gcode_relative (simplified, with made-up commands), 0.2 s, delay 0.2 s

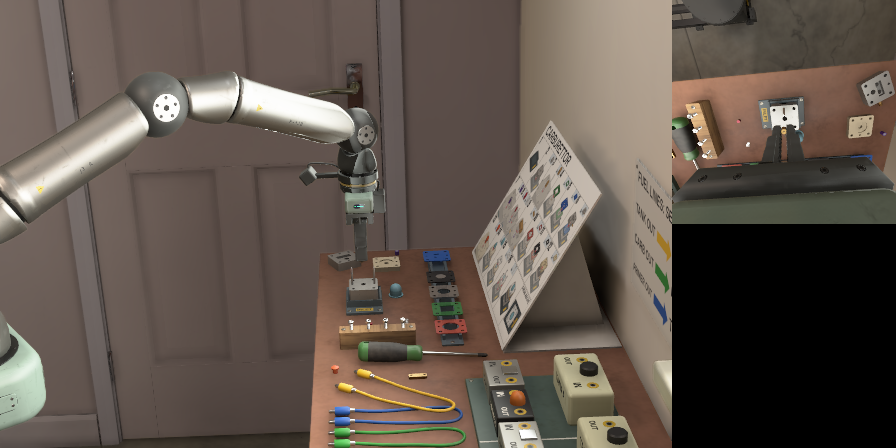R 733 -49 98, 0 0 -100, 57 82 0, 7. Base. Camera -308 -1557 845, 51 78 -35, 82 -56 -5

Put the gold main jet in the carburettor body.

G91 G1 X0.0 Y0.0 Z0.0 A0.0 B0.0 C0.0 S6.5
